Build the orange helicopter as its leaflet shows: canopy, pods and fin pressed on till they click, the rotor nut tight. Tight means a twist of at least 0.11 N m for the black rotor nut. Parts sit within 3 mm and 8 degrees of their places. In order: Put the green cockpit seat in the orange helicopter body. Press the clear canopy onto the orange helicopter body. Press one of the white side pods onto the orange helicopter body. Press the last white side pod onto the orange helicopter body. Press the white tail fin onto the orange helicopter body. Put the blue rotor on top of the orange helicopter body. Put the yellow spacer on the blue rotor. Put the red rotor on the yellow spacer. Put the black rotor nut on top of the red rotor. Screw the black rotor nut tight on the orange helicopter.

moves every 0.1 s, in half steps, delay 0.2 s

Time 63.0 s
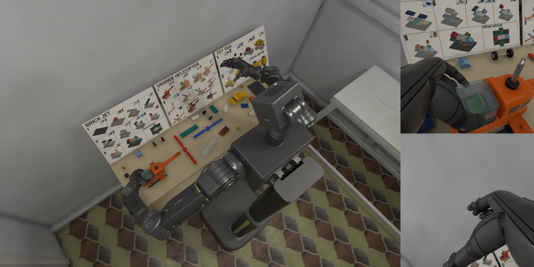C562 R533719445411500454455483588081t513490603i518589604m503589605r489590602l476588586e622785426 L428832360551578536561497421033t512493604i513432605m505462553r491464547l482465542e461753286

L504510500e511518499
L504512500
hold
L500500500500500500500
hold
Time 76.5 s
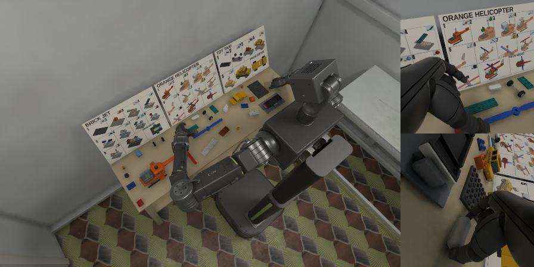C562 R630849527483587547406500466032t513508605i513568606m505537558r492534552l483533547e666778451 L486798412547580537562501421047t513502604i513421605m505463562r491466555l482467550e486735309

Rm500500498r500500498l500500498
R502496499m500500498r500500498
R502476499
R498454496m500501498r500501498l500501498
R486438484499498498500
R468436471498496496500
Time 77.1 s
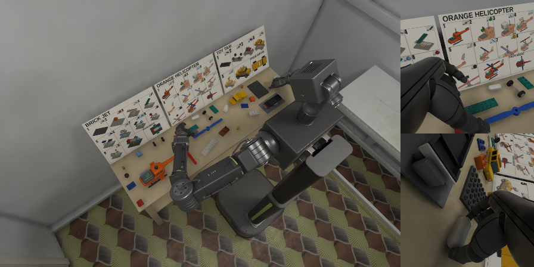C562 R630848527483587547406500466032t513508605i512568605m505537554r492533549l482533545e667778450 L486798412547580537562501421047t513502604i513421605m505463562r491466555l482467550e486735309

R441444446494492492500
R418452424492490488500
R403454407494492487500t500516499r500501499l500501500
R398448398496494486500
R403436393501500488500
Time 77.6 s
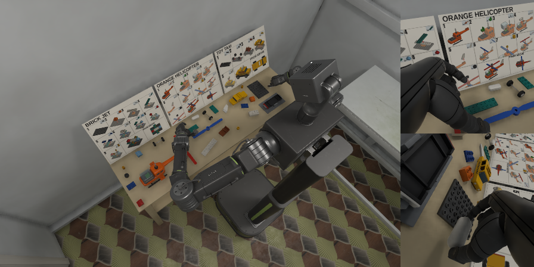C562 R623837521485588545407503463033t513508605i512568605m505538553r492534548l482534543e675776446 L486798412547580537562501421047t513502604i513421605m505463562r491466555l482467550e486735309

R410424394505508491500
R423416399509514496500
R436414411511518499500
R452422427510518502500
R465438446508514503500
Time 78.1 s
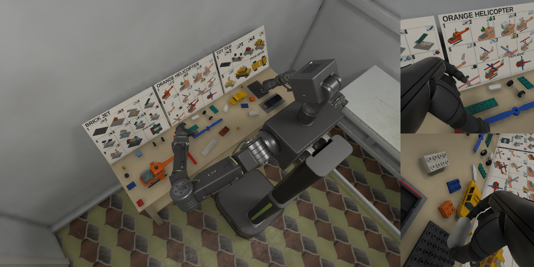C562 R605825501494589546407512465032t512508605i512568605m505538553r492535547l482535543e681775441 L486798412547580537562501421047t513502604i513421605m505463562r491466555l482467550e486735309

R480460467506510504500
hold
hold
hold
hold
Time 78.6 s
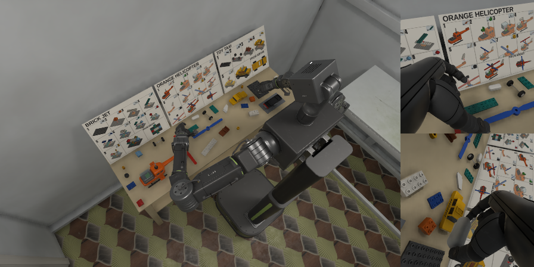C562 R598814492497586551404513474032t512508605i512568605m505538553r492535547l482535543e682777436 L486798412547580537562501421047t513502604i513421605m505463562r491466555l482467550e486735309

hold
B500503502
B501512508
B501525517
B501538526
B501548533
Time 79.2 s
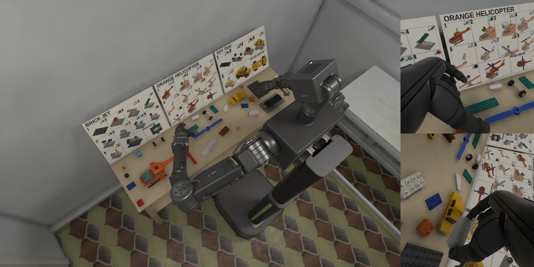C562 R596814491496586551404512473032t512508605i512568605m505538553r492535547l482535543e679777436 L485798411546580538562501422047t513502604i513421605m505463562r491466555l482467550e485735307

B501555538
B501559540
B501559540
B501555538
B501548533
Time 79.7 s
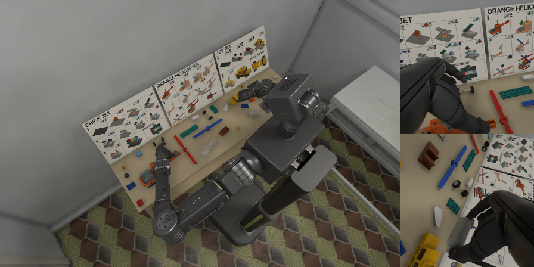C562 R560814473491586550408512462032t512508605i512568605m505538553r492535547l482535543e650777429 L459798380542580543571501430047t513502604i513421605m505463562r491466555l482467550e473735277

B501538526
B501526518
B501513509
B502508506
B505515511
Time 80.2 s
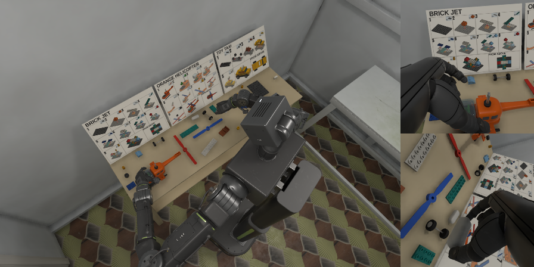C562 R530814453485586549413513452032t512508605i512568605m505538553r492535547l482535543e625777420 L440798350537580548578501438047t513502604i513421605m505463562r491466555l482467550e465735250

B508528521
B512541530
B514550537
B516556541
B516558542
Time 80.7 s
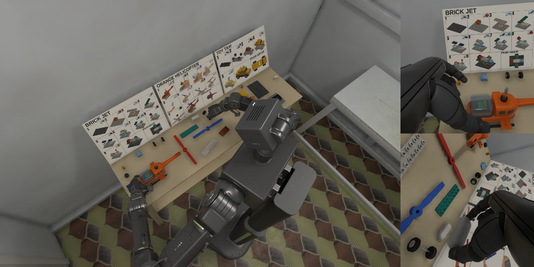C562 R515814446482586547416511447032t512508605i512568605m505538553r492535547l482535543e610777416 L431797337533581549582501443047t513502604i513421605m505463562r491466555l482467550e460735237

B515556541
B514551538
B512542532
B509531523
R504500505 B505518513
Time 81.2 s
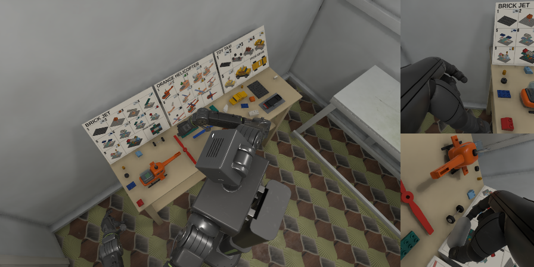C562 R474814417476586545425512435032t512508605i512568605m505538553r492535547l482535543e574777403 L407798297526580554590501456047t513502604i513421605m505463562r491466555l482467550e452734204

hold
hold
hold
hold
hold
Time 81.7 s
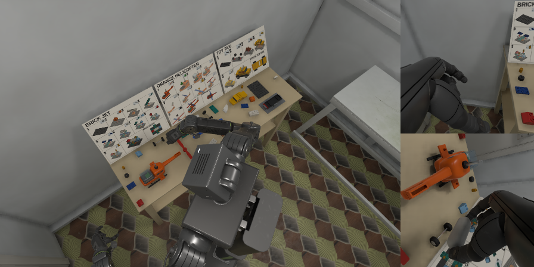C562 R463814408473586544428512432032t512508605i512568605m505538553r492535547l482535543e563776398 L401798285524580555591501460047t513502604i513421605m505463562r491466555l482467550e450735194

hold
hold
hold
hold
R508500474
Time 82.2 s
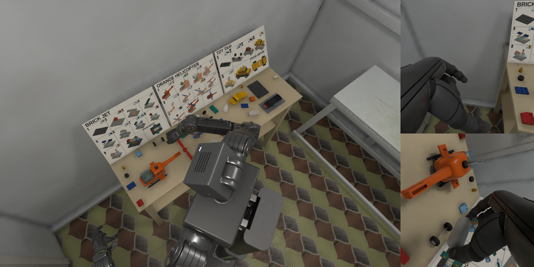C562 R462814407473586544428512432032t512508605i512568605m505538553r492535547l482535543e563777398 L401798285524580555591501460047t513502604i513421605m505463562r491466555l482467550e450735194

R514500445502502499500
R522500406503502496500
R529500378503504496500
R533502358503504496500e516542417
R531504350505504496500e514546403
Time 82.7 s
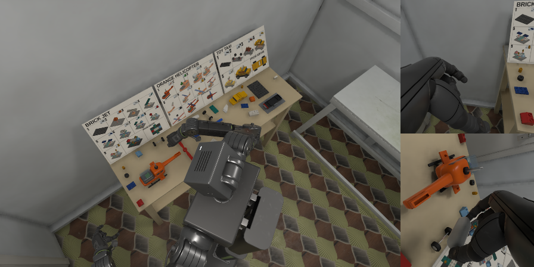C562 R464814401474586544427513432032t512508605i512568605m505538553r492535547l482535543e564778395 L401798285524580555591501460047t513502604i513421605m505463562r491466555l482467550e450735194

R518512347504506494500e497552391
R497522353506506493500e475554386
R460542377506506493500e441558393
R424558405506506493500
R403570435506506493500
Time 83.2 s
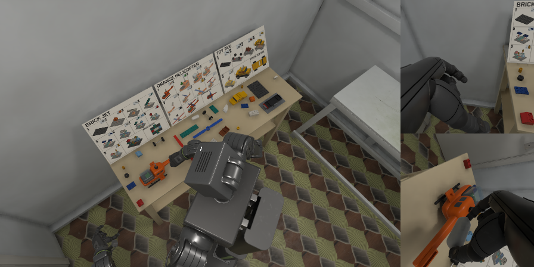C562 R468816374479585548426518435032t512508605i512568605m505538553r492535547l482535543e565787377 L401798285524580555591501460047t513502604i513421605m505463562r491466555l482467550e450735194

R400572457504504494500
R421568473503504496500
R451558486e449510491
R478540495t499515498i502484498r499501500e476504505
R493522499500500500500
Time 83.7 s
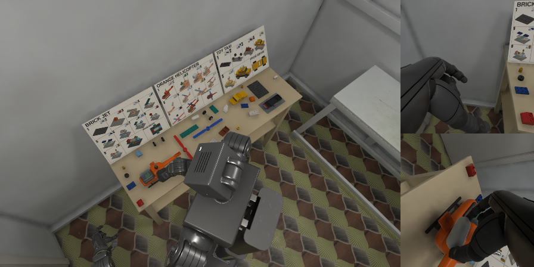C562 R452829360485584551424524439032t512509605i512568605m505538553r492535547l482535543e548796363 L401798285524580555591501460047t513502604i513421605m505463562r491466555l482467550e450735194

hold
hold
Rt502515499
hold
hold
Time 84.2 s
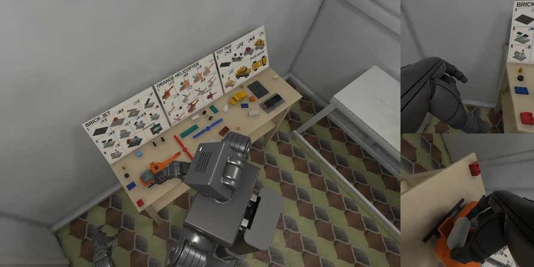C562 R449834359486584552424524440032t510509605i513568606m505538553r491536547l482535543e544796364 L401798285524580555591501460047t513502604i513421605m505463562r491466555l482467550e450735194

hold
R504500503
hold
R504500503t502515498i501485498
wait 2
R501500502498500501500
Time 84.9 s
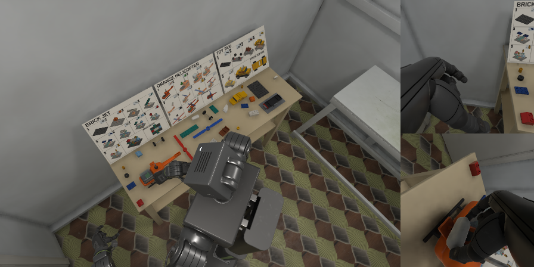C562 R449834359486584552424524440032t511508605i513568606m505538553r491536547l482535543e544796364 L401798285524580555591501460047t513502604i513421605m505463562r491466555l482467550e450735194

R498504501497498504500
R497508499495498504500
R496510500494498505500
R497510499493498503500
R498508501
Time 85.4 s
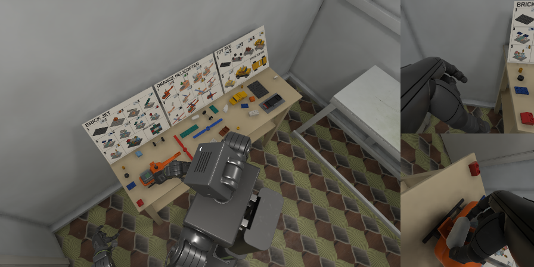C562 R449835359484585551424523439032t512508604i513568606m505538553r491536547l482535543e545796364 L401798285524580555591501460047t513502604i513421605m505463562r491466555l482467550e450735194

R500508500
R501508502
R503508501
hold
R506504504t503516499
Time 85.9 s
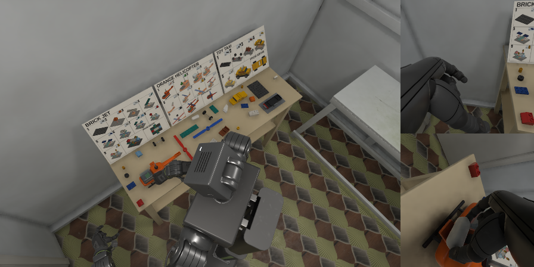C562 R448837359483586548424520438032t512508604i513568606m505538553r491536547l482535543e545796365 L401798285524580555591501460047t513502604i513421605m505463562r491466555l482467550e450735194

R506502504
R507500506496500506500
R509500505488500517500
R510500506479500525500t500515498
R510500506473500533500
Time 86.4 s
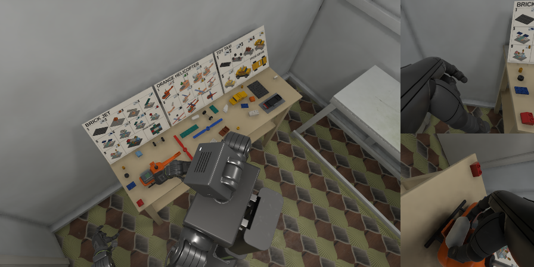C562 R448837359482586548424519438032t514508605i513568606m505538553r491536547l482535543e545796365 L401798285524580555591501460047t513502604i513421605m505463562r491466555l482467550e450735194

R510502506476500529500
R507504506
R504508503492500511500
R501510502
R500510500
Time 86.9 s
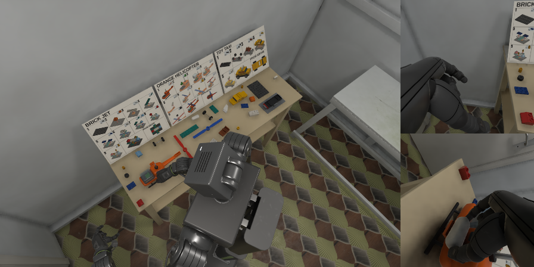C562 R449838360468588536423498436032t514508605i513568605m505538553r491536547l482535543e553794369 L401798285524580555591501460047t513502604i513421605m505463562r491466555l482467550e450735194

hold
hold
R501508502
hold
hold
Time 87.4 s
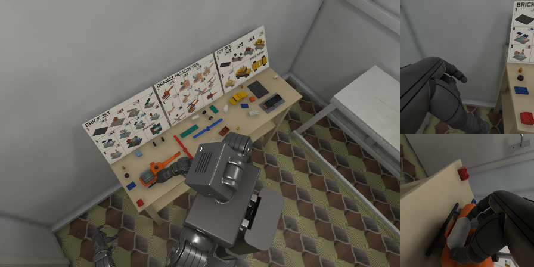C562 R449839360466587535423495437032t511508604i512568605m505538553r491536547l482535543e554793370 L401798285524580555591501460047t513502604i513421605m505463562r491466555l482467550e450735194

R501506502
hold
hold
R501500502500500500500
hold
hold
hold
R503500501
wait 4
R503500501
hold
hold
hold
Rt502509500i501491499
Rt500502500i500498500
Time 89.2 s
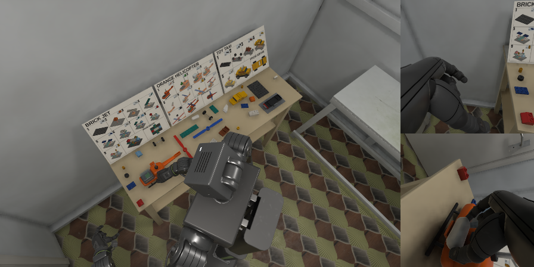C562 R449838360466587535423495437033t512507604i513569606m505538553r491536547l482535543e554793369 L401798285524580555591501460047t513502604i513421605m505463562r491466555l482467550e450735194

Rt500499500i500501500
Rt500499500i500501500
Rt500498500i500502500
Rt500497500i500502500
Rt500493500i500509500m500499503r500500501l500499502
Rt500493500i500509500m500499506r501497503
Rm500499506r500498505l501498504
Rt501498500m500500505r500499503l500500503
R503490501t501498500i500503500m500500504r500500502l500500503
R504470498498502501500r500500502l500500502
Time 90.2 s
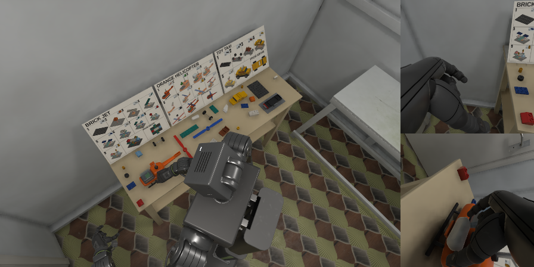C562 R449838360466587535423495437046t512499604i512579606m505537558r492534550l482534545e554793370 L401798285524580555591501460047t513502604i513421605m505463562r491466555l482467550e450735194

R505442496493506499500
R504406498484518499500r500500502
R504376503475530499500r500500502l500500501
R505354511466542498500e485512454
R510352526462550498500
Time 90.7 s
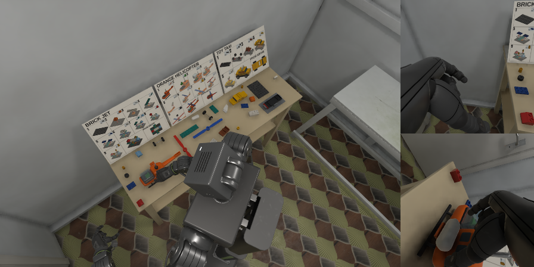C562 R449831359467588533421494439050t513497604i512582606m505537562r492534553l482533549e555793369 L401798285524580555591501460047t513502604i513421605m505463562r491466555l482467550e450735194

R520372548454558497500r500500501e482508480
R531400570452562496500l501499501e495502498
R543434590448564498500e510496506
R551460608448564498500e529488524
R557482619448566498500e549476552
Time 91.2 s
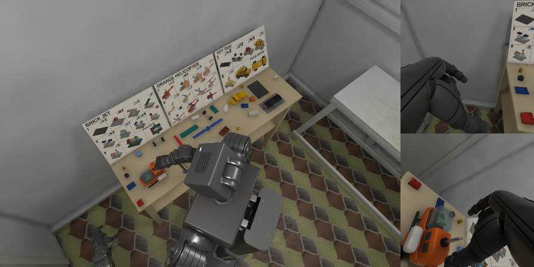C562 R452806364477596518406483471049t513497604i512582606m505537562r492534555l482533550e552795364 L401798285524580555591501460047t513502604i513421605m505463562r491466555l482467550e450735194

R559492625450566497500e561464573
R560496627450566497500e560464562
R561498628451568499500e553468541
R561498628454570502500e549470528
R563500627460572504500
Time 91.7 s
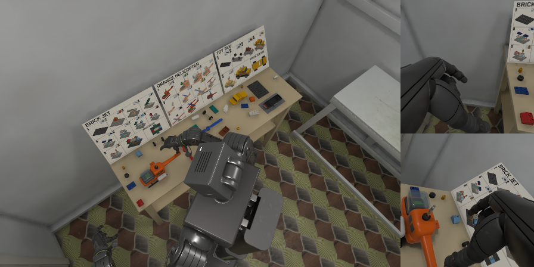C562 R462802385481598493403483519049t513497604i512582606m505537562r492534556l482533550e561791372 L401798285524580555591501460047t513502604i513421605m505463562r491466555l482467550e450735194

R564500625467574505500
R564500622471578505500
R563502619477580507500
R563502614481582507500
R561502610487582506500
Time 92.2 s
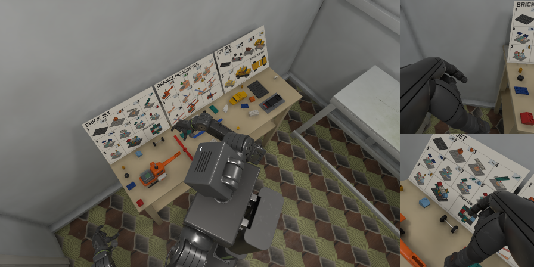C562 R473801409471593477424492564049t513497604i512582606m505537562r492534556l482533550e568787374 L401798285524580555591501460047t513502604i513421605m505463562r491466555l482467550e450735194

R559502607492582506500
R556502604496584506500
R554502600499584507500e459518484
R553502599501584506500e457516494
R553504597503584505500e459512506
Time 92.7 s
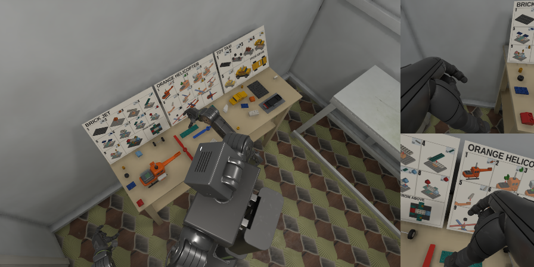C562 R484801431457589487468498595049t513497604i512582606m505537562r492534556l482533550e563791367 L401798285524580555591501460047t513502604i513421605m505463562r491466555l482467550e450735194

R552510595503584505500e455512512
R546522589502584504500e445514510
R542542580502584504500e448512511
R536566567502584504500e438514500
R526598550502582504500e426516484
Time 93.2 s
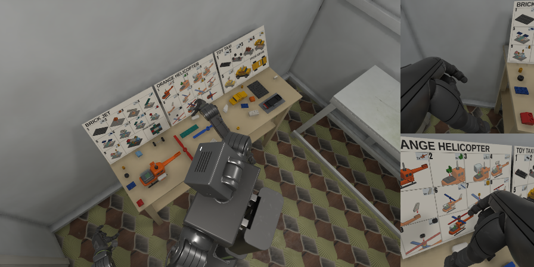C562 R493802450453587513522498597049t513497604i512582606m505537562r492534556l482533550e555794368 L401798285524580555591501460047t513502604i513421605m505463562r491466555l482467550e450735194

R517624532504578503500e413518470
R506638513504570503500e409514466
R498636501504560503500e416510471
R496614495503546501500
R497586495500532500500
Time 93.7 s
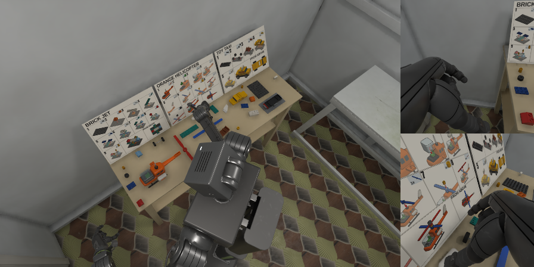C562 R499820461463586536569500572049t513497604i512582606m505537562r492534556l482533550e541797366 L401798285524580555591501460047t513502604i513421605m505463562r491466555l482467550e450735194

R497552495500518500500
hold
hold
hold
hold
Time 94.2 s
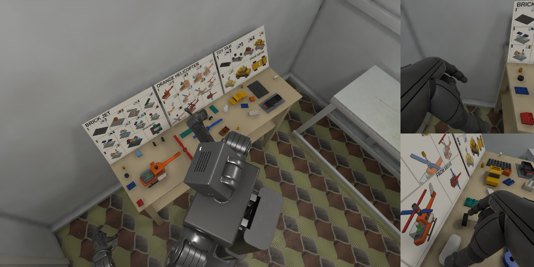C562 R499836461471585544583500556049t513497604i512582606m505537562r492534556l482533550e532797364 L401798285524580555591501460047t513502604i513421605m505463562r491466555l482467550e450735194

R491520500500504500500
R482538500500506500500e487496515
R479552501e493494528
R480552505500504500500e505494538
R488550508e511494541
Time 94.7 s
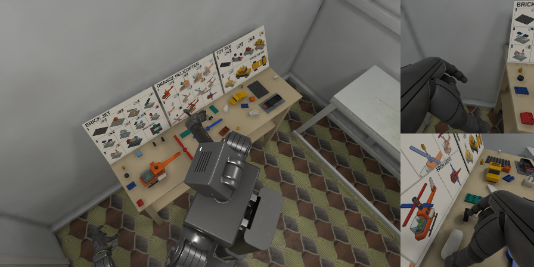C562 R497840461472585545584500554049t513497604i512582606m505537562r492534556l482533550e530797364 L401798285524580555591501460047t513502604i513421605m505463562r491466555l482467550e450735194

R494544510e513492541
R499530507e510494531
R500518504
hold
Rt500504500i500498500
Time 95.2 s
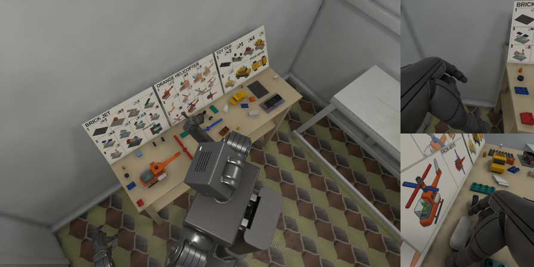C562 R494849462473585545585499552049t513497604i512582606m505537562r492534556l482533550e532796371 L401798285524580555591501460047t513502604i513421605m505463562r491466555l482467550e450735194

Rt500506500i500496500
Rt500506500
Rt500505500i500496500
Rt500505500i500497500
Rt500505500i500496500
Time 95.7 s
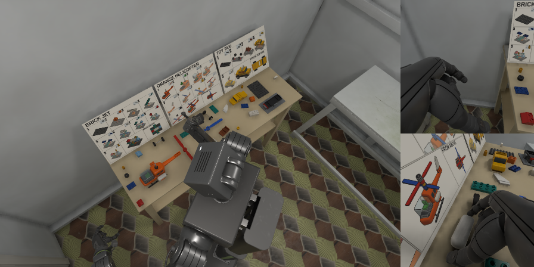C562 R494849462473585545585500553042t513503604i512578606m505537562r492534556l482533550e532795372 L401798285524580555591501460047t513502604i513421605m505463562r491466555l482467550e450735194

Rt500504500i500497500
Rt500504500i500497500
Rt500503500i500497500
Rt500504500i500496500
Rt500503500i500497500
Rt500508500i500491500m500500498r500500498l500500498
Rt501514498i501486499m500500497
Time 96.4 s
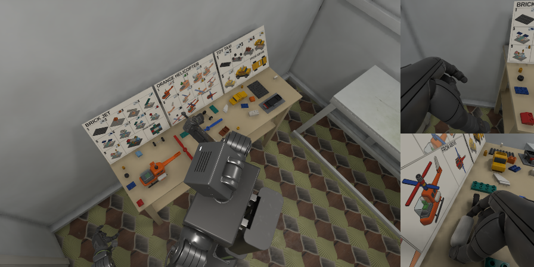C562 R494849462473585545585500553033t513509604i512573606m505537562r492534556l482533550e532795372 L401798285524580555591501460047t513502604i513421605m505463562r491466555l482467550e450735194

Rt501514498i501486499r500500497l501500498
Rt501516498i502484499m500500497l501500498
Rr500500498
Rm500500497r500500498l500500498
Rr500500498l500500498
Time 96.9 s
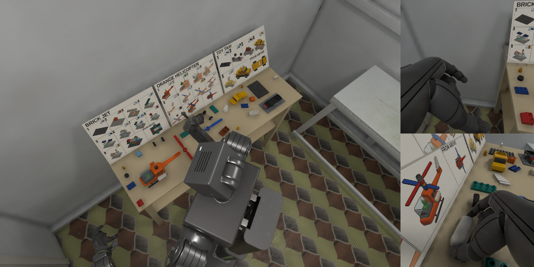C562 R494849462473585545585500553031t513510604i513572606m505537558r492533553l483533548e532795372 L401798285524580555591501460047t513502604i513421605m505463562r491466555l482467550e450735194

hold
Rm500500498r500500498l500501498
hold
R502494499
R502474499m500501498r500501498l500501499
R503448501500498500500
R503422501497488499500
R504404503493476499500
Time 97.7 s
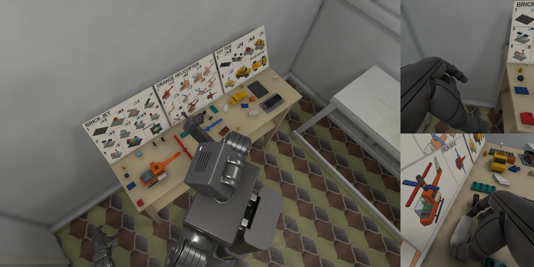C562 R494848462473585545585500553031t513510604i513571606m505537554r492533549l482534544e532796372 L401798285524580555591501460047t513502604i513421605m505463562r491466555l482467550e450735194

R504388503489456496500e565494516
R504380503485440496500r500501499l500501499e582486532
R495386494481426493500e589478544
R485402483481420493500e585472548
R471424467479416492500
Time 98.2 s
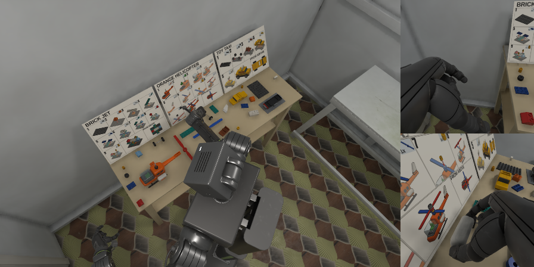C562 R495831462467587535574501567032t513510604i513571606m505538553r492534548l482535543e541795373 L401798285524580555591501460047t513502604i513421605m505463562r491466555l482467550e450735194

R463446454479416492500i500485498r499501500
R453466443479414492500
R447482434480416494500e545466547
R442492430480416494500e550450567
R441496426478416495500e552430591
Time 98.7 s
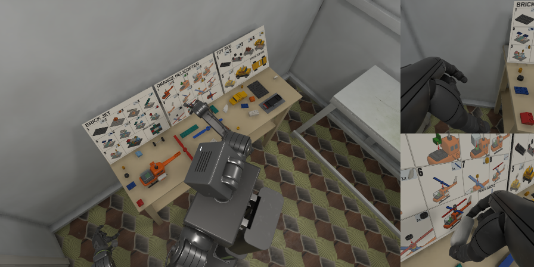C562 R489816455461592504531509595031t513510604i512571605m505538553r491536547l482535543e554790381 L401798285524580555591501460047t513502604i513421605m505463562r491466555l482467550e450735194

R440498424477416493500e546410611
R439500423477416493500e527400618
R440500420477418493500e500416602
R437500419477418493500
R435500414478418495500
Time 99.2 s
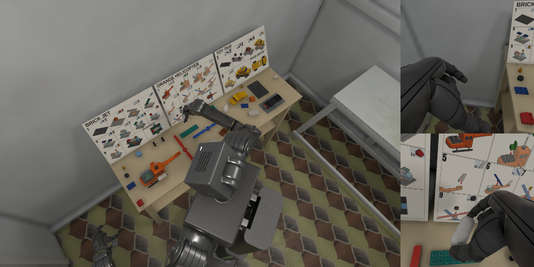C562 R477815440473592472477522595031t513510604i512571605m505538553r491536547l482535543e563777397 L401798285524580555591501460047t513502604i513421605m505463562r491466555l482467550e450735194

R429500412480416496500e437470554
R427498406482416500500e424480545
R423498404483416501500e413482541
R419498399484416503500e402490531
R416498392485416505500e390490525
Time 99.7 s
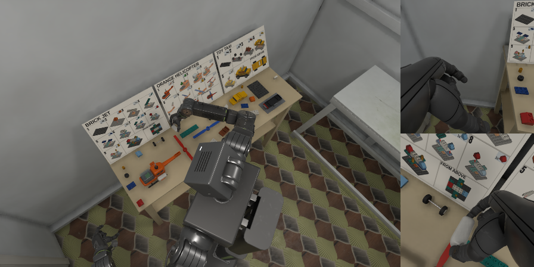C562 R464816423499588452433535565031t513510604i512571605m505538553r491536547l482535543e555769410 L401798285524580555591501460047t513502604i513421605m505463562r491466555l482467550e450735194

R410498385486416507500e381488519
R407498378486418509500e370488511
R403498375487418510500e361492497
R405500375488418512500e355490484
R414514388489418514500e357490473
